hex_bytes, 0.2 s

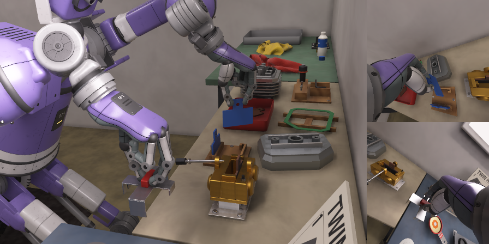R -74 282 498, 0 100 0, 95 0 -32, 7, tips 15 36 124, 23 58 125, 6 58 125, -10 43 56. L 105 268 784, -2 100 8, -98 -1 -19, 9, tips 15 -30 124, 15 -64 125, 7 -45 63, -10 -42 56. Base. Camera 431, -3 37 93, 100 7 0

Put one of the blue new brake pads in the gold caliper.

800800800800800800FFF8008008008008008008008008008008008008708357BD84D7F0B12FFF800800800800800800800800800800800800800800800
